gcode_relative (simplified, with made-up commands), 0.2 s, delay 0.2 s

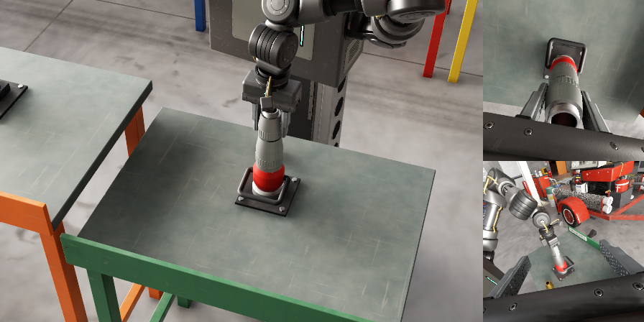R 402 -163 467, 34 88 -32, 93 -36 -1, 110. L 424 138 199, 0 0 -100, 11 -99 0, 49. Camera 1477 622 1229, -63 -33 -70, -46 89 0

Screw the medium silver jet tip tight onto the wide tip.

T2 G91 G1 X0.0 Y-0.1 Z0.0 A0.2 B0.0 C-25.6 S39.3
